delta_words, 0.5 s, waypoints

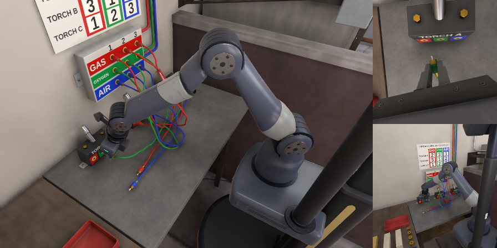R -255 681 550, -34 93 12, 31 0 95, 15. Base. Camera 748, 2 69 73, 100 -3 0

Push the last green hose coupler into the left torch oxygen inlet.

R left 13 down 33 away 24 cw 12 close 15 B500500500
